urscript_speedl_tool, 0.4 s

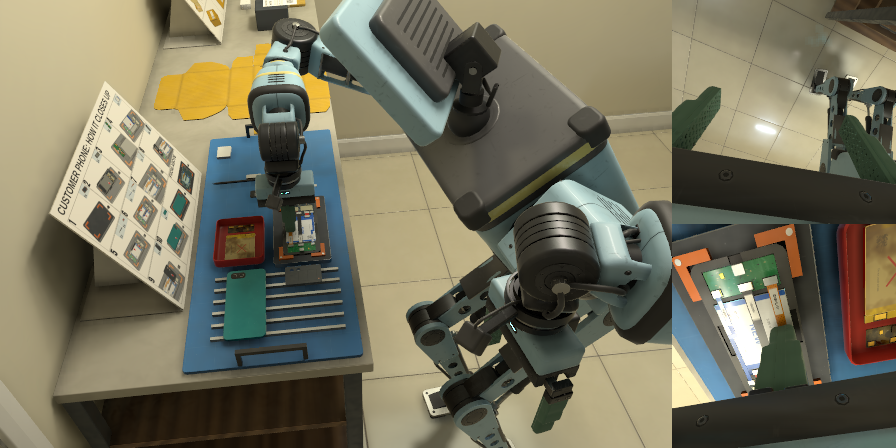R -128 803 873, 0 100 0, -100 0 -9, 0. L 186 596 374, 0 100 0, -27 0 96, 110. Base. Camera 1662, -3 68 74, 100 4 0

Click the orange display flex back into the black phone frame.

speedl(in_tool([-0.063, -0.013, -0.053, -0.01, 0.01, 0.00]), a=5) # right
rq_move(159) # right
speedl(in_tool([0.000, 0.000, 0.000, 0.00, 0.00, 0.00]), a=5) # left
rq_move(0) # left
set_base([0.000, 0.000, 0.000])
